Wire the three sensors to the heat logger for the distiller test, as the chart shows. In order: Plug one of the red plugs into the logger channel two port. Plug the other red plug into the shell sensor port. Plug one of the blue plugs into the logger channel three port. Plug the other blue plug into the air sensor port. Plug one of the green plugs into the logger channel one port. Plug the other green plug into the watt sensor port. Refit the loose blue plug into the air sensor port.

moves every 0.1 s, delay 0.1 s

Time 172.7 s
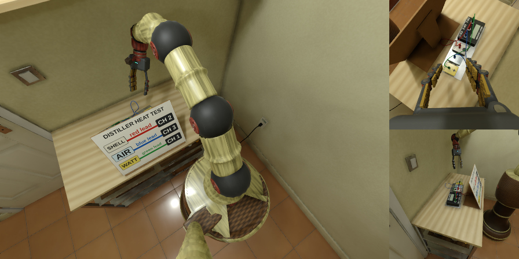C564 R428680400479586454409500542066e491575348

hold
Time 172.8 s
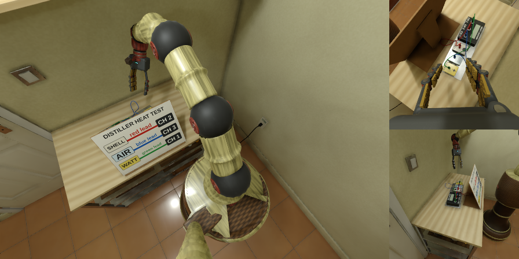C564 R428680400479586454409500542066e491575348

done
